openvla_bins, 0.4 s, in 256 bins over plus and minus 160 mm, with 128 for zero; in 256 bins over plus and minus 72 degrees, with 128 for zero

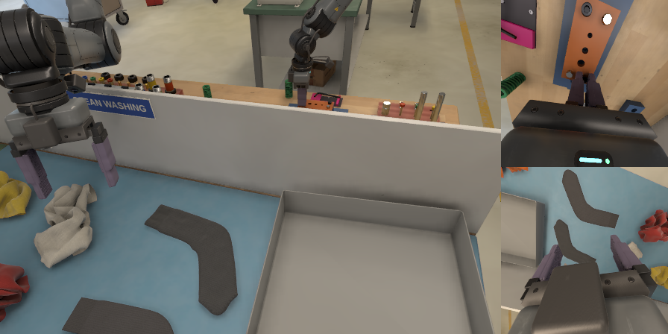R -267 24 526, 13 88 46, -98 18 -6, 94. L 183 -234 1201, 10 74 66, -20 67 -72, 10. Base. Camera 727, -9 -74 -66

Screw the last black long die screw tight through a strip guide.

128 128 128 128 128 128 255 129 128 128 137 196 189 1 128 128 128
